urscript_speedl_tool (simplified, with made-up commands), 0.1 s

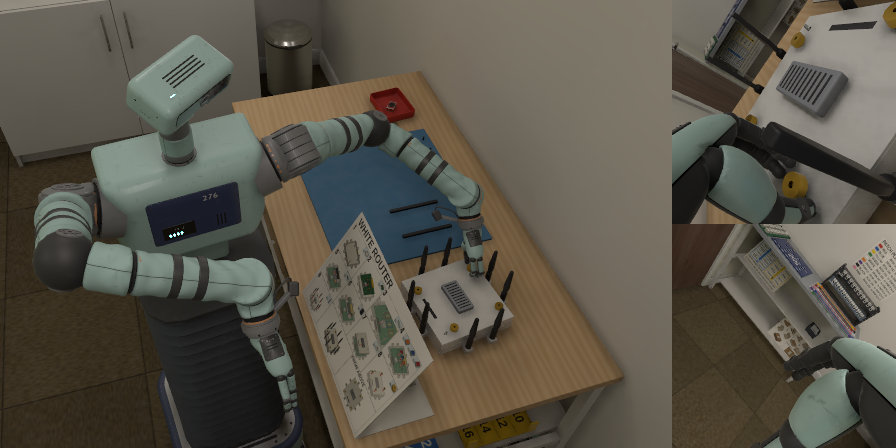R -71 1057 571, 0 100 0, 40 0 -92, 81, tips 13 -10 103, 18 89 104, 3 90 105. L 384 1342 1062, 10 100 2, -26 0 97, 29, tips 13 -18 105, 18 -60 105, 3 -60 105. Base. Camera 1405, 2 74 67, 100 -2 0

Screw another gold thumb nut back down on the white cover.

right: speedl(in_tool([0.000, 0.000, 0.000, 0.00, 0.00, 0.00]), a=5)
right: rq_move(0)
right: set_thumb([0.000, 0.000, 0.000])
right: set_index([0.000, 0.000, 0.000])
right: set_middle([0.000, 0.000, 0.000])
left: speedl(in_tool([0.000, 0.000, 0.000, 0.00, 0.00, 0.00]), a=5)
left: rq_move(187)
left: set_thumb([0.000, -0.020, 0.000])
left: set_index([0.000, 0.030, 0.000])
left: set_middle([0.000, 0.030, 0.000])
set_base([0.000, 0.000, 0.00])
